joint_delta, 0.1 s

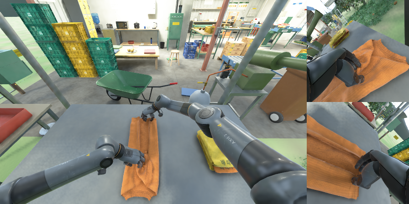R joints 73 16 -111 31 -20 44 95, 640 38 29, 0 -3 -100, 15 99 -3, 28, tips 17 24 123, 26 69 124, 6 69 124, -15 69 121. L joints 6 64 -47 136 64 -52 -36, 320 100 42, 0 -2 -100, 0 100 -2, 29, tips 17 -24 123, 26 -69 125, 6 -69 125, -15 -69 121. Torso joints 709. Base. Head 0 42. Camera 134 0 671, 74 0 -67, 0 -100 0

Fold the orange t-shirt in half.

R491466505458514507494499t500500500i500500500m500500500r500500500 L488536520504532509476499t500500500i500500500m500499500r500501500 B500500500
